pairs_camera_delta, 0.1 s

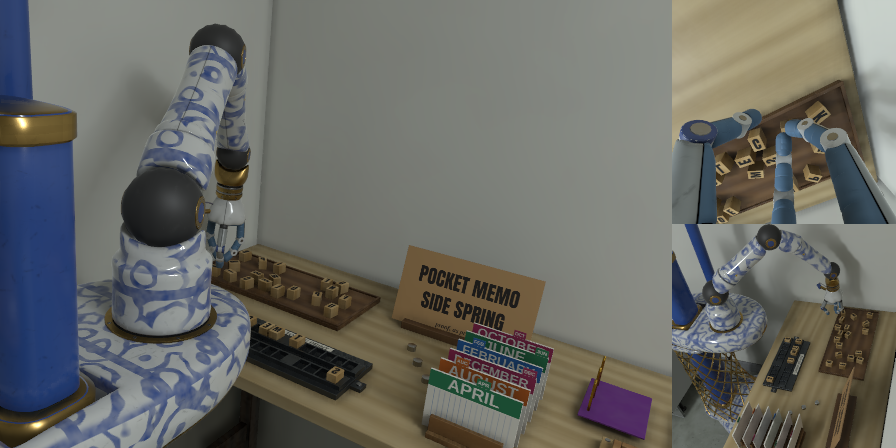R -268 75 1431, -17 92 35, -3 -36 93, 21, tips 0 -36 146, 8 5 146, -8 5 147. Base. Camera 611, 10 -95 -30

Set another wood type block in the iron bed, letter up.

position x=-19 y=-13 z=+45 rotation rx=-0.8 ry=+11.5 rz=+5.1 grip=+1 index index_x=+0 index_y=+0 index_z=+0 middle middle_x=+0 middle_y=+0 middle_z=+0 | base forward=+0 left=+0 turn_left=+0.0
